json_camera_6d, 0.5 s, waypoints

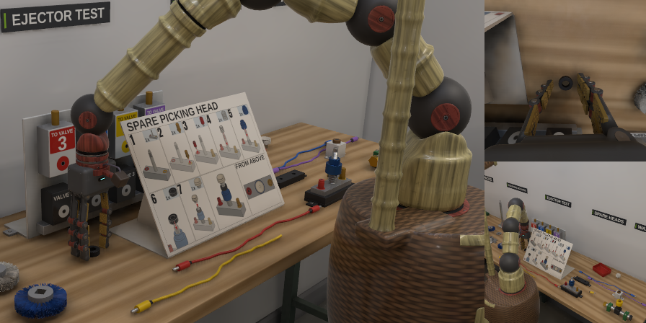R -312 171 1475, -7 94 32, -56 23 -80, 54. Base. Camera 692, 6 -94 -33
{"arm": {"position": [-0.312, 0.171, 1.475], "rotation": [0.826, 0.232, -0.514, -0.560, 0.231, -0.796], "gripper": 0.054}, "base": [0.000, 0.000, 0.000]}

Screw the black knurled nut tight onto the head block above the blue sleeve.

{"arm": {"position": [-0.312, 0.171, 1.475], "rotation": [0.826, 0.233, -0.514, -0.560, 0.231, -0.796], "gripper": 0.024}, "base": [0.000, 0.000, 0.000]}
